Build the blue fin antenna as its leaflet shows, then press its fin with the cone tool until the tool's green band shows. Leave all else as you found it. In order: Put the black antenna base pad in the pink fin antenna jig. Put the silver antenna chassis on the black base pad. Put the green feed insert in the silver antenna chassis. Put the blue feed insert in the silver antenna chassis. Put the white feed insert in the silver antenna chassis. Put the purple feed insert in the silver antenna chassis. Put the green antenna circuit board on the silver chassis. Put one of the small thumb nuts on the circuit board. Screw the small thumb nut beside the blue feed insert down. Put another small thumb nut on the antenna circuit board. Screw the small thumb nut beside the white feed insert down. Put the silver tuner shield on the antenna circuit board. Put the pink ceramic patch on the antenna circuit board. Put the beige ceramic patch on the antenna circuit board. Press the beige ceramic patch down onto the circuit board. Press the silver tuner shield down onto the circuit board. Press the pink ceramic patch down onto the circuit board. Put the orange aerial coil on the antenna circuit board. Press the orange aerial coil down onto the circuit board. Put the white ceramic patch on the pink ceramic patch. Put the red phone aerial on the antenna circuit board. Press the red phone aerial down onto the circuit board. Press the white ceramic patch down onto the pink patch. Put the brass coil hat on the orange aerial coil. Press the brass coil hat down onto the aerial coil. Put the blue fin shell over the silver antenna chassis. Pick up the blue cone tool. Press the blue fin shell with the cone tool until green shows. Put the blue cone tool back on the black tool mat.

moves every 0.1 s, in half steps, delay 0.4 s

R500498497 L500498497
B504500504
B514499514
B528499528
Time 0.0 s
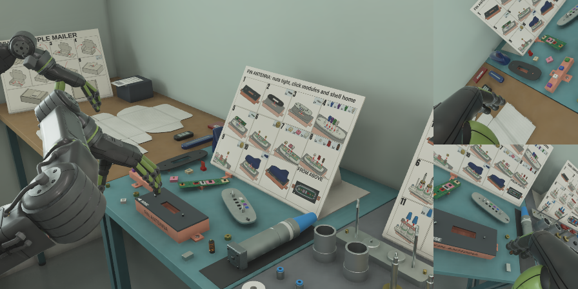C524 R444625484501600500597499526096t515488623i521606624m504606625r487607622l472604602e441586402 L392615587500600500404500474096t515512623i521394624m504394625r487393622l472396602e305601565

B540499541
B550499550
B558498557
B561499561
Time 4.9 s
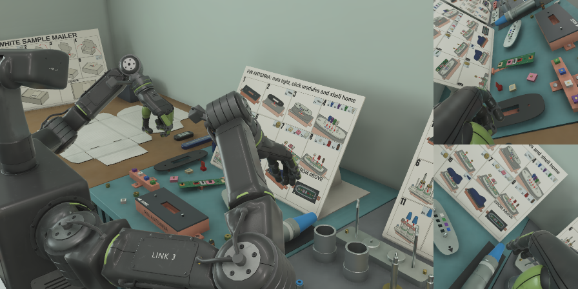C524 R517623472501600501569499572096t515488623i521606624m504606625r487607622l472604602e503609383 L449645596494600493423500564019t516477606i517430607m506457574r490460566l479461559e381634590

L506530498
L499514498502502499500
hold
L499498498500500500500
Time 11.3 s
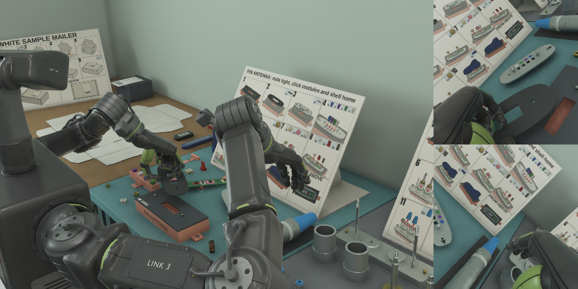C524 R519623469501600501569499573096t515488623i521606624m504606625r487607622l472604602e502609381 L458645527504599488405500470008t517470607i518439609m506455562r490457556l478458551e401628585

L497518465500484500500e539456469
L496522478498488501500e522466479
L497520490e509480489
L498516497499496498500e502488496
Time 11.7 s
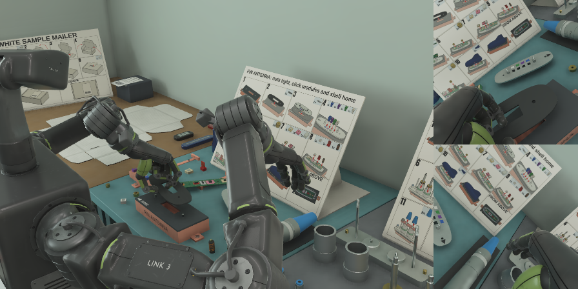C524 R519623469501600501569499573096t515488623i521606624m504606625r487607622l472604602e502609381 L458645514506599489414500449008t517470607i518439609m506455562r490457556l478458551e416613578

L498510501499498498500e499494498
hold
hold
hold
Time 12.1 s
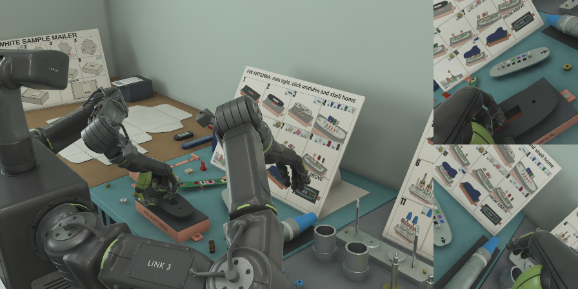C524 R519623469501600501569499573096t515488623i521606624m504606625r487607622l472604602e502609381 L458650509507599489418500443008t517470607i518439609m506455562r490457556l478458551e418608575

hold
hold
hold
L497498502
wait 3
L500500500500498500500
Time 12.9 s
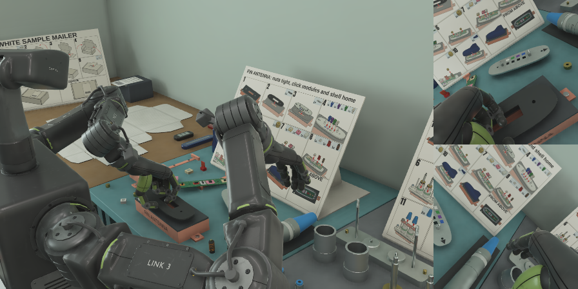C524 R519623469501600501569499573096t515488623i521606624m504606625r487607622l472604602e502609381 L458651510508599489418500442008t517470607i518439609m506455562r490457556l478458551e418608575

Le499484498
L500502500497498500500
L500502500497496500500e496482501
L500504500e498480497
L501504502e496482498
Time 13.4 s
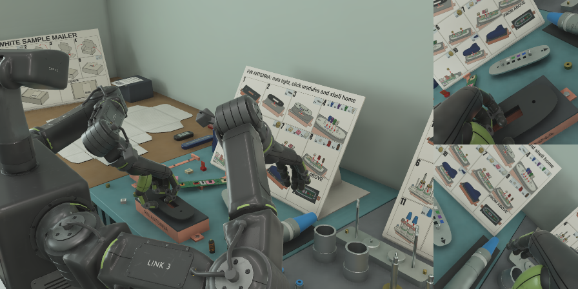C524 R519623469501600501569499573096t515488623i521606624m504606625r487607622l472604602e502609381 L458651510507599489419500442008t517470607i518439609m506455562r490457556l478458551e418607575

L497502500e496484501
L494500499e496480498
L496500501
L498502501
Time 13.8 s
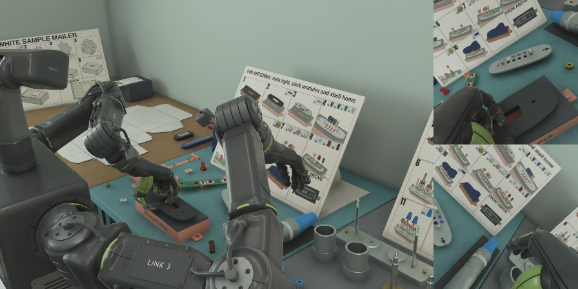C524 R519623469501600501569499573096t515488623i521606624m504606625r487607622l472604602e502609381 L458652509508599488420499440008t517470607i518439609m506455562r490457556l478458551e417604575

L498504501
L498504501
L498504501
L498504501
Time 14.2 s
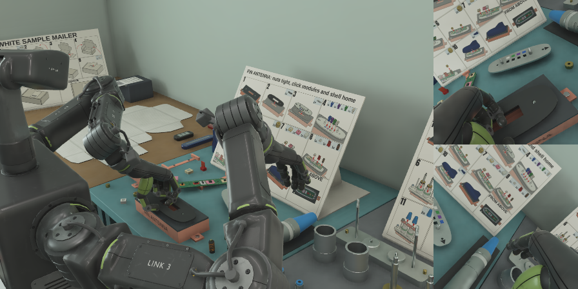C524 R519623469501600501569499573096t515488623i521606624m504606625r487607622l472604602e502609381 L458653509508599488420499440008t517470607i518439609m506455562r490457556l478458551e417601575

hold
hold
Lt500498499i501504499
Lt500500501i500501500
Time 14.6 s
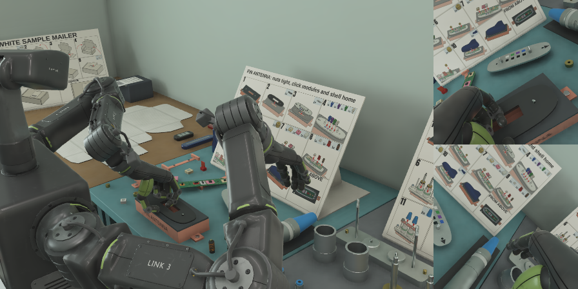C524 R519623469501600501569499573096t515488623i521606624m504606625r487607622l472604602e502609381 L458654510508599488420499440008t517470607i518439609m506455562r490457556l478458551e417602575

Lt500502500i500498500
Lt499505501i499495500
L497502500t500507500i499491499m500501503r500501502l500501501
Lt500507500i499492499m500501506r500500504l501502505
Li499493499r500503505l500502503
Lt499503499m500500506r500502507l501502505
L498490501m500500506l500500503
L498470501t500500499r500500504
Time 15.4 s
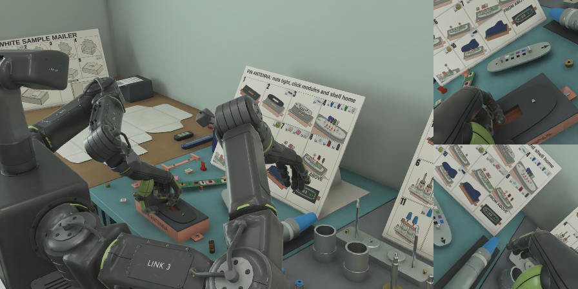C524 R519623469501600501569499573096t515488623i521606624m504606625r487607622l472604602e502609381 L458654509508599488420499440017t517476607i517432607m506456565r490458558l478459552e417602575

L498448501t500497500i500501501m500501503r500500502l500500502
L498432501i500503500
L498432501t500497500i500503500m500500501r500500501
L500442500i500502500l501500501
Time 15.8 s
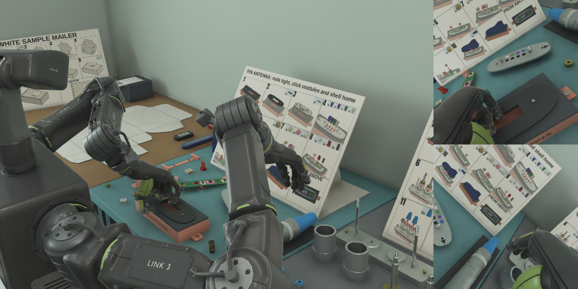C524 R519623469501600501569499573096t515488623i521606624m504606625r487607622l472604602e502609381 L458651509508599488420499441021t516478606i517428607m506456573r490460565l478460557e416601575

L500460500
hold
Ll500501501
hold
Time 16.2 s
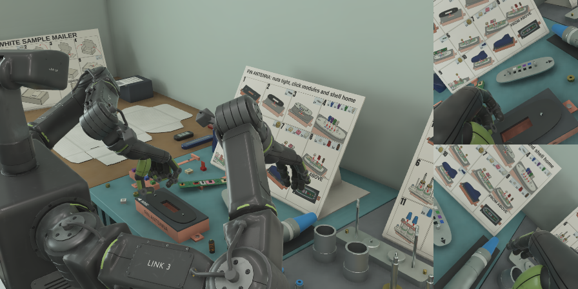C524 R519623469501600501569499573096t515488623i521606624m504606625r487607622l472604602e502609381 L458638509508599488420499440017t517475606i517431607m506456574r490460566l478460558e414594574

hold
L497498500t501501502i500499503m500500501
Lt501506509i499492511m499499512r500501505l500500501
Lt501519517i501478517m498491532r499499525l501502514
Lt501529516i502472514m498463547r496473550l499490538
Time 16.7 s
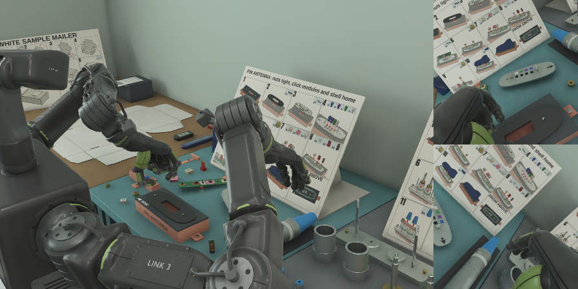C524 R519623469501600501569499573096t515488623i521606624m504606625r487607622l472604602e502609381 L458636509508599488420499440016t517475606i517431608m506456574r490460566l479461560e413593574

Lt498530508i504476506m498441538r496443550l494458547
Lt498519501i504488500m499447519r498441531l492436529
Lt497509499i503492499m500473503r501463508l494447507
Lt499504499m500489499r501483498l499473494
Lr500490498l501492496
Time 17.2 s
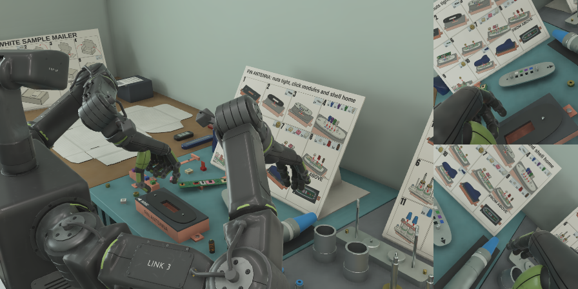C524 R519623469501600501569499573096t515488623i521606624m504606625r487607622l472604602e502609381 L458636509508599488420499440061t518497624i518405626m504438616r488451605l479461586e413592574

Li500499500l500496498
L508500504502502499500t500488501i500516501m501512500r500510499l500508504
L527500507503504500500t500484501r500512500
L553500511504510502500m500512500r500511500l500505503
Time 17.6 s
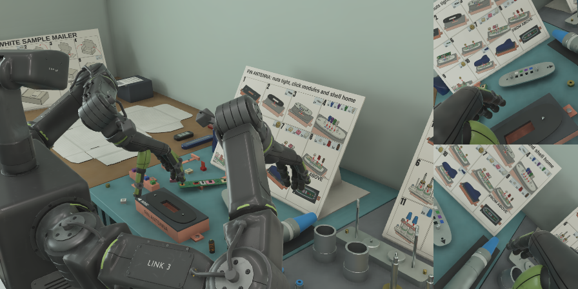C524 R519623469501600501569499573096t515488623i521606624m504606625r487607622l472604602e502609381 L458636509508599488420499440096t515511623i521395624m504396625r488399623l472400604e413592574

L574500513505516504500t500496500i500499500m500501500r500506500l500503501e514512495
L589502517507520502500t500490500i500504500m500505500l500502501e519514491
L597502518508524501500t499499500i500501500m500504500e523514488
L602504517511526502500m500504500
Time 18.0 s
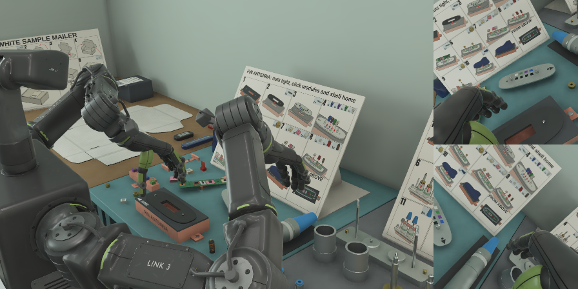C524 R519623469501600501569499573096t515488623i521606624m504606625r487607622l472604602e502609381 L462636510507599489418499442077t516499624i521409625m504405625r487405622l472406607e415594573

L602508517510526500500
L591518516508522501500t500502500
L575528515507518500500
L551534510506514498500
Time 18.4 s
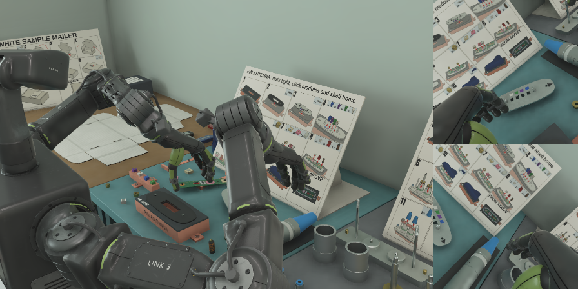C524 R519623469501600501569499573096t515488623i521606624m504606625r487607622l472604602e502609381 L482637514503600494410499456067t515493624i521412625m504410625r487410622l472408608e420597571

L525536504503508498500
L506528501
L498512501
hold
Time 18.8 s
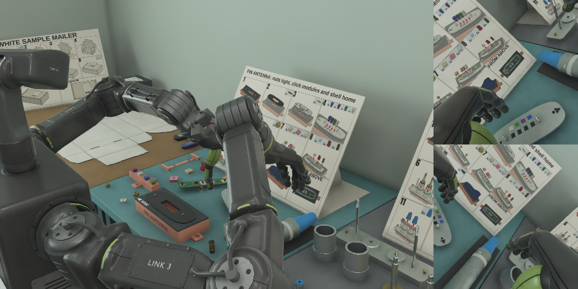C524 R519623469501600501569499573096t515488623i521606624m504606625r487607622l472604602e502609381 L501642518500600500405500470070t515496624i521411625m504410625r487410622l472408608e426602567

L497498500
hold
hold
L498514501500502500500
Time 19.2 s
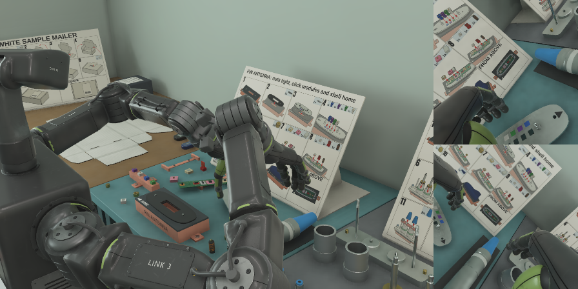C524 R519623469501600501569499573096t515488623i521606624m504606625r487607622l472604602e502609381 L503647518501600501404501472070t515496624i521411625m504410625r487410622l472408608e426605567

L497530502
L497536502e498518507
L498532501497500500500e500512503
L498524501
L498514501500500500500
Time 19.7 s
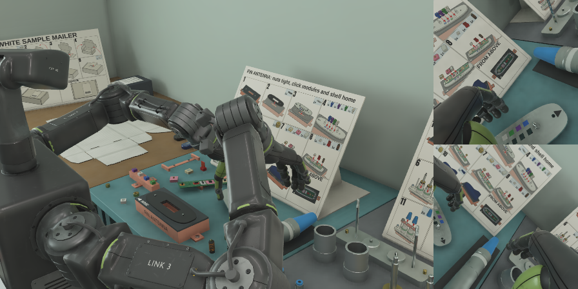C524 R519623469501600501569499573096t515488623i521606624m504606625r487607622l472604602e502609381 L503650518501600501404501473070t515496624i521411625m504410625r487410622l472408608e426607568

L497504500
L497500500
hold
hold
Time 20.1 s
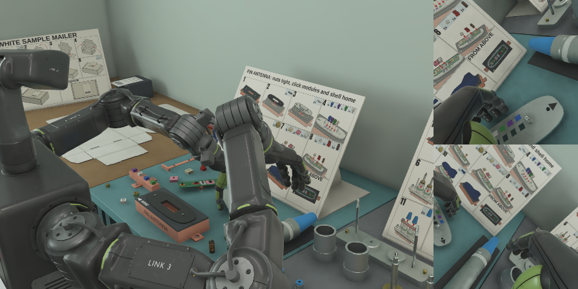C524 R519623469501600501569499573096t515488623i521606624m504606625r487607622l472604602e502609381 L503656518501600500404500473070t515496624i521411625m504410625r487410622l472408608e426609568

Lt500495500i500506500m500505500r500505500l500505501
hold
Lt500495500m500505500r500505500l500505500
Lt500495500i500506500m500505500r500505500l500504500
Lt500496500i500505500m500505500r500505500l500504500
Lt500496500i500505500m500505500r500505500l500505500
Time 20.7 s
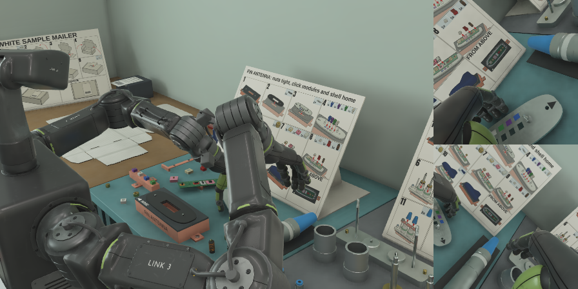C524 R519623469501600501569499573096t515488623i521606624m504606625r487607622l472604602e502609381 L503656518500600500404500473066t515494624i521414625m504413625r487412622l472411609e426609568

Lt500496500i500505500m500505500r500505500l500505500
Lt500501500i499500500m500505500r500505500l500504500
Lt500499500i500501500m499500500r500505500l500504500
Lt500492500i500503500m500500499
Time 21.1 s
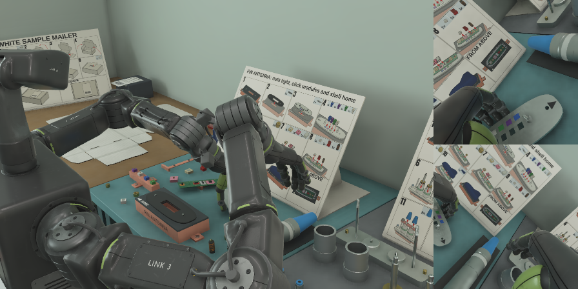C524 R519623469501600501569499573096t515488623i521606624m504606625r487607622l472604602e502609381 L503656518500600500404500473054t515488624i521420625m504419625r488418622l472417609e426609568

Lt501484498i500507499m500501499r500501500
Lt501480497i500509499m500504499r500502500
Lt501482498
L497490500t500482498i500511499m500506500l500502500
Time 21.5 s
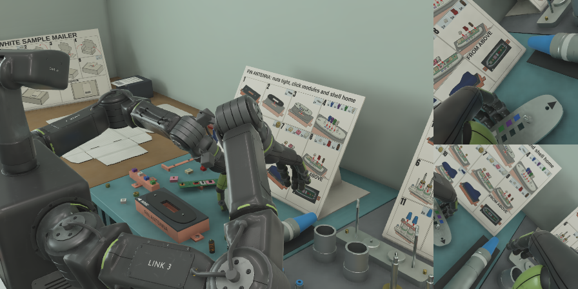C524 R519623469501600501569499573096t515488623i521606624m504606625r487607622l472604602e502609381 L503656518500600500404500473053t515489624i521421625m504421625r487423622l472423609e426609568

L497482500
L498476501
L498474501t500482497r500503499
L497478500
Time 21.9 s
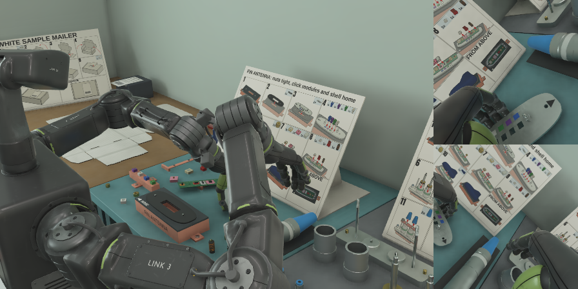C524 R519623469501600501569499573096t515488623i521606624m504606625r487607622l472604602e502609381 L503656518500600500404500473050t516486624i521421625m504421625r487423622l472424609e426609568

L497488500
hold
hold
L494482499500516500500
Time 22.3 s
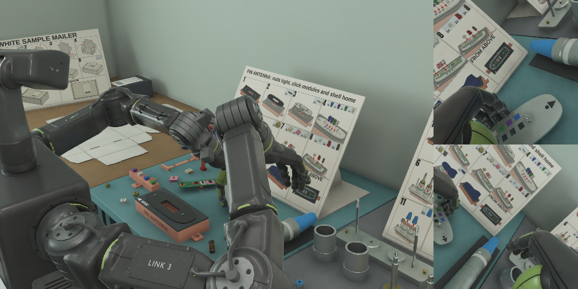C524 R519623469501600501569499573096t515488623i521606624m504606625r487607622l472604602e502609381 L503652518500600500404500473050t515486625i521422626m504422626r487423622l472425609e426607568

L489466498500534500500
L479456498499550498500
L469458498499562498500
L462464498500568500500
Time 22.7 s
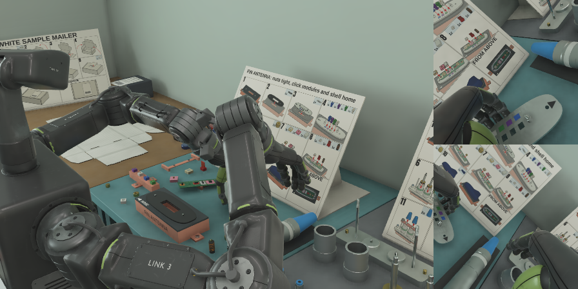C524 R519623469501600501569499573096t515488623i521606624m504606625r487607622l472604602e502609381 L503652518500600500403500475050t516486625i521422626m504422626r487423621l472425609e425607569

L458472496498570501500
L458478496498570501500e477516519
L459482498500570500500
L460486499501572502500
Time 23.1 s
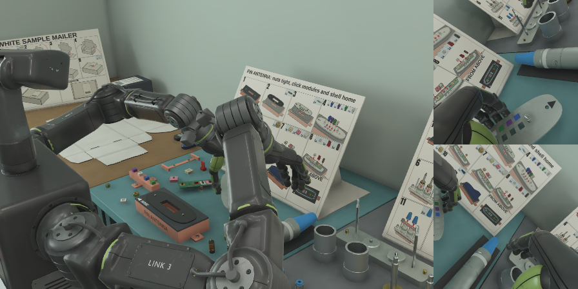C524 R519623469501600501569499573096t515488623i521606624m504606625r487607622l472604602e502609381 L498643517500600500401500514050t515486625i521422626m504422626r487423621l472425609e418608575

L460490499500572503500
L462492498500570503500
L462492498501570502500
L463492497501572502500t499482497m501505498r501502500
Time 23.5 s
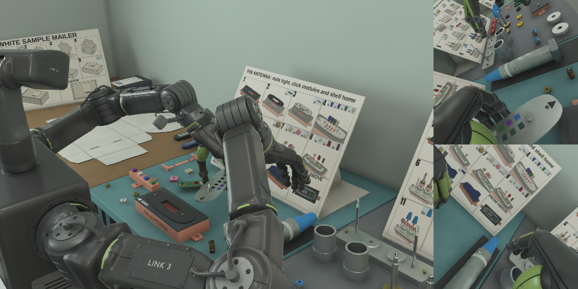C524 R519623469501600501569499573096t515488623i521606624m504606625r487607622l472604602e502609381 L489640517500600500421500562050t516486625i521422626m504422626r487423621l472425609e415612578

L462494495501572502500e527506480
L464496494501570502500e525504480
Re498498497 L464496494501570502500e530502476
L462498495501570502500e531506475
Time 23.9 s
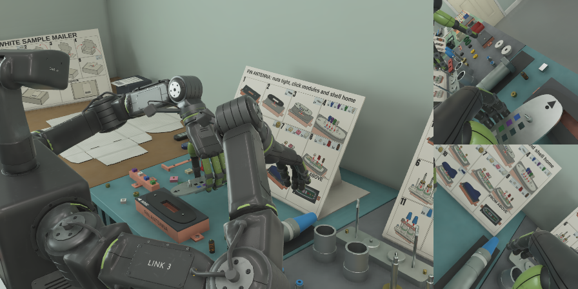C524 R519623469501600501569499573096t515488623i521606624m504606625r487607622l472604602e502609381 L481638516498600500463499593050t516486625i521422626m504422626r487423621l472425609e418617576

Re498494497 L461498494501570502500e530498476
L459506491501570502500e522478479
Re502508503 L456508490503570500500e513462483
L457510489502566499500e508452487
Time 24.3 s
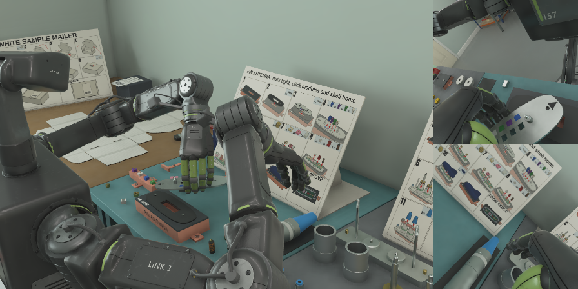C524 R519623469501600501569499573096t515488623i521606624m504606625r487607622l472604602e502608381 L474638515498600502515499599050t515486625i521422626m504422625r488422622l472425609e424618571

L461524491501558502500e505462489
L475524496501542502500e506478491
L487526499500526500500e507488490
L494516499500512500500e502496496
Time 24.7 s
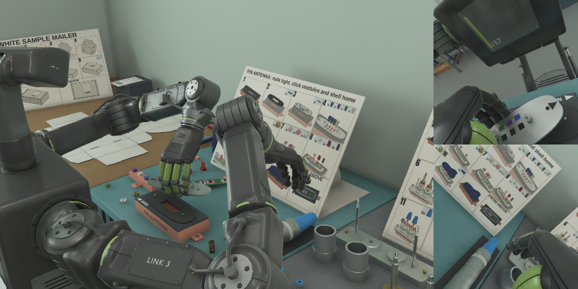C524 R519623469501600501569499573096t515488623i521606624m504606625r487607622l472604602e502609381 L466640513499600503563498578050t515486625i521422626m504422625r488422622l472425609e427611568

Le504496495
hold
Lt501482497i499510498
hold
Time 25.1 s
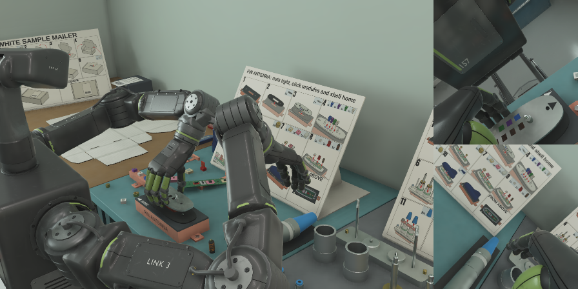C524 R519623469501600501569499573096t515488623i521606624m504606625r487607622l472604602e502609381 L461646512500600504582498558050t514486625i521422626m504422625r488422622l472425609e428608567

L500500497500496500500
L502504496
L502504499500496500500
L500502500499498498500
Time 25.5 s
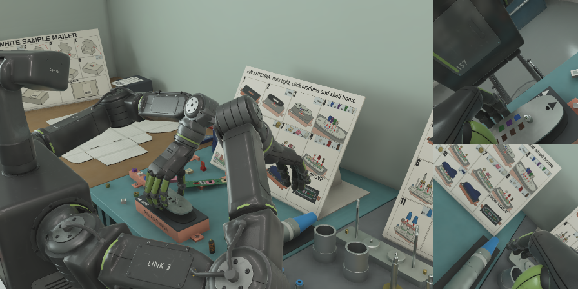C524 R519623469501600501569499573096t515488623i521606624m504606625r487607622l472604602e502609381 L461646512500600504582498557050t515486624i521422625m504422625r488422622l472425609e428608566

L497500500
L494500499
hold
L498500501
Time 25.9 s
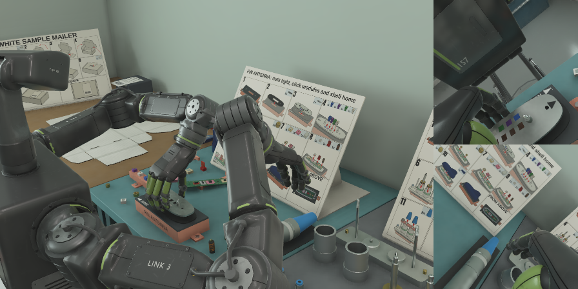C524 R519623469501600501569499573096t515488623i521606624m504606625r487607622l472604602e502609381 L462647511499600504580498559050t515486624i521422625m504422625r488423622l472425609e428609566

L498500501
L497502500
Lt502482497i500510499m499505499
hold
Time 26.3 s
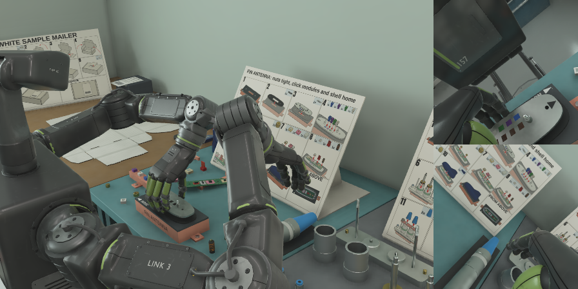C524 R519623469501600501569499573096t515488623i521606624m504606625r487607622l472604602e502609381 L462647511500600504580498559050t515486624i521422625m504422625r488423622l472425609e428609567

hold
L498498501t500491499i500505499m500503499r500501500
Lt499500500i499500500m501500500r500500501
Lt500502500i500498500m501498500r500498500l500498500
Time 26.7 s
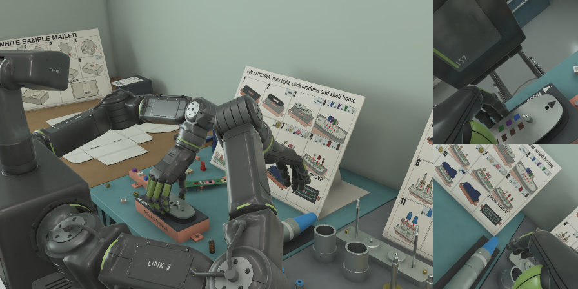C524 R519623469501600501569499573096t515488623i521606624m504606625r487607622l472604602e502609381 L462648511500600503580498559050t515486624i521422625m504422625r488423622l472425609e428610567

Lt500504500i500496500m501496500r500496500l500495500
Lt500505500i500494500m500493500r500492499l500487500
Lt500504500i500495500m500495500l500489500
hold
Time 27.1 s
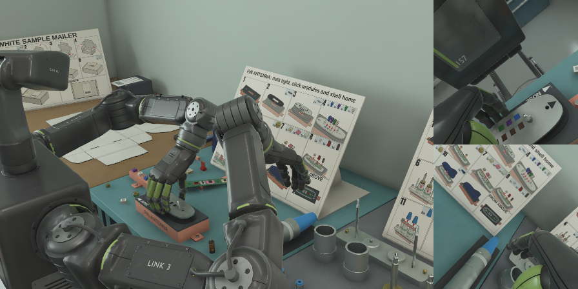C524 R519623469501600501569499573096t515488623i521606624m504606625r487607622l472604602e502609381 L462648511500600503581498559052t515488624i521421625m504421625r488422622l472425609e428610567

hold
L497488500
L497466500
L497450500
